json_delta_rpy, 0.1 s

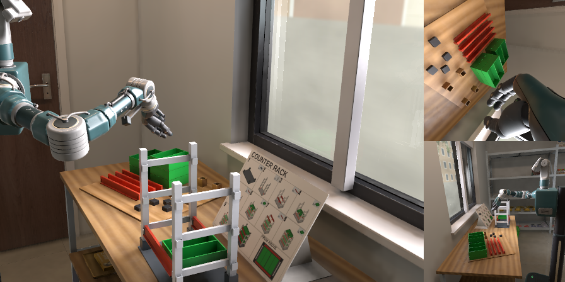R 573 -85 316, 72 9 -69, -38 88 -28, 17, tips 15 31 125, 23 62 126, 6 63 126, -10 40 66, -21 39 59. Base. Camera 394 -1628 776, 21 93 -30, 98 -21 2

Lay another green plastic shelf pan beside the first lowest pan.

{"arm": {"position": {"x": -0.6, "y": 25.3, "z": -11.4}, "rotation": {"roll": 1.1, "pitch": 0.6, "yaw": 0.9}}}
